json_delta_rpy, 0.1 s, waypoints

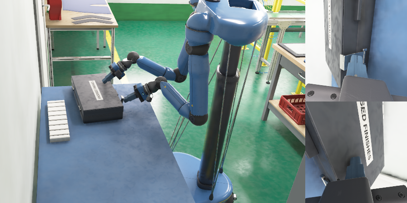R 590 -39 101, 70 33 -64, 57 28 77, 0. L 432 99 70, 84 21 -50, -49 -12 -87, 0. Base. Camera 138 1868 1102, 7 -86 -50, -99 -12 8

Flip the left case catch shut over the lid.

{"right": {"position": {"x": 0.2, "y": 0.0, "z": -3.8}, "rotation": {"roll": -0.2, "pitch": 0.5, "yaw": 0.0}}, "left": {"position": {"x": 11.4, "y": 5.1, "z": 3.5}, "rotation": {"roll": 0.0, "pitch": 0.0, "yaw": 0.1}, "grip": 0.05}, "base": {"forward": 0.0, "left": 0.1, "turn_left": 0.0}}
